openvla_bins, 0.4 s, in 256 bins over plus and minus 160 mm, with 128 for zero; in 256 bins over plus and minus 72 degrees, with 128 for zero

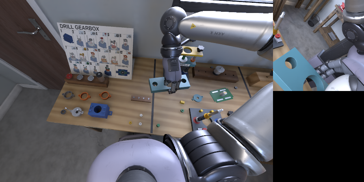R 129 -32 418, 2 38 92, 14 91 -38, 50, tips 13 7 104, 20 70 105, 5 70 105, -8 36 47. Base. Head -6 63. Camera 615, 0 -45 -89

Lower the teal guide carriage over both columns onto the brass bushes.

131 128 128 128 128 128 112 128 128 128 128 128 128 128 128 128 128 128 128 98 51 117 128 128
